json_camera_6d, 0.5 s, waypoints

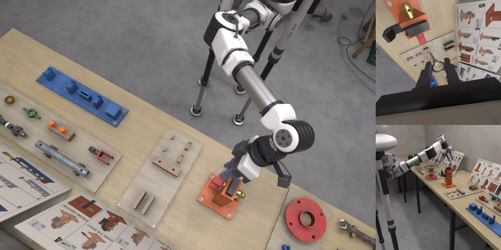R 105 125 703, -51 45 73, -44 59 -67, 28. Base. Camera 987, 8 -40 -91
{"arm": {"position": [0.105, 0.125, 0.703], "rotation": [0.737, 0.668, 0.104, -0.443, 0.594, -0.671], "gripper": 0.028}, "base": [0.000, 0.000, 0.000]}

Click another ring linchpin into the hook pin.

{"arm": {"position": [0.179, 0.177, 0.718], "rotation": [0.737, 0.667, 0.105, -0.441, 0.594, -0.673], "gripper": 0.000}, "base": [0.000, 0.000, 0.000]}
